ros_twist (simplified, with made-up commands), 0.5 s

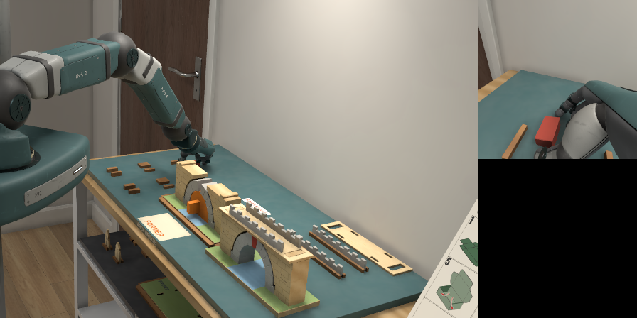R 147 777 33, -40 41 -82, 72 69 0, 37, tips 15 11 124, 15 83 126, 6 43 72. Base. Camera 772 -953 732, -26 90 -35, 95 30 7

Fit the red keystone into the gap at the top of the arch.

twist: {linear: {x: -0.006, y: 0.009, z: 0.003}, angular: {x: -0.10, y: -0.09, z: 0.10}}
gripper: {position: 0.031}
thumb: {thumb_x: 0.000, thumb_y: 0.010, thumb_z: 0.000}
index: {index_x: 0.000, index_y: -0.011, index_z: 0.000}
middle: {middle_x: 0.000, middle_y: 0.000, middle_z: 0.000}
cmd_vel: {linear: {x: 0.000, y: 0.000}, angular: {z: 0.000}}
